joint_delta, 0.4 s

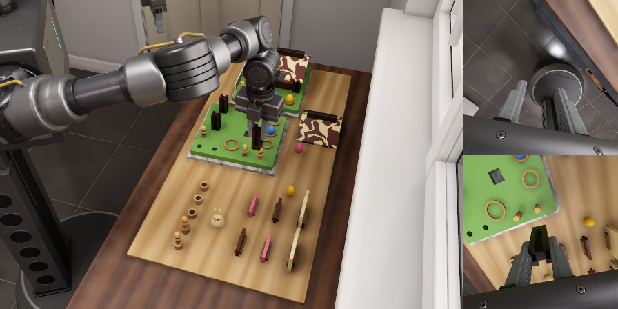R joints 112 20 -119 81 -72 23 -83, 601 -214 169, 0 0 -100, 80 -60 0, 24. L joints 128 44 -119 132 -72 19 -2, 410 290 210, 0 0 -100, 7 -100 0, 40. Torso joints 747. Camera 339 -1046 1006, 16 67 -73, 97 -22 0

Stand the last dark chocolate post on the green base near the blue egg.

R441358505397527502490497 L500499501501500500501500
